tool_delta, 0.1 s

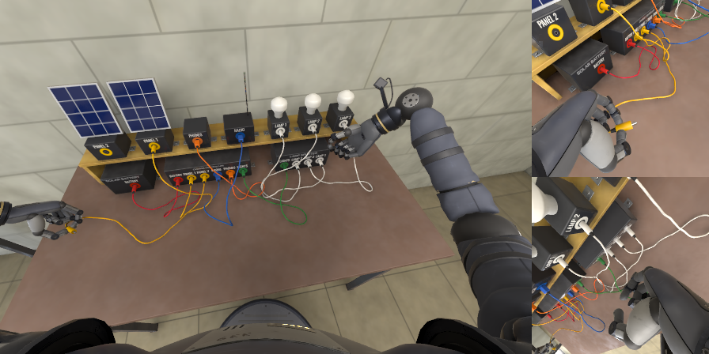R 182 425 440, -95 26 -17, 20 94 28, 7, tips 18 31 106, 18 63 108, 6 44 74, -10 41 66, -21 39 59. L -562 569 235, 33 89 -31, -38 -17 -91, 1, tips 18 -35 105, 20 -57 107, 6 -45 63, -10 -43 56, -22 -41 51. Base. Head 0 53. Camera 656, 0 80 61, 100 0 0

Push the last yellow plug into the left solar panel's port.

R500500500500500500501t500500500i500500501m500500500r500500500l501500500 L501487491506503482499t502493496i501507496m500500500r500500500l500500500 B500500500
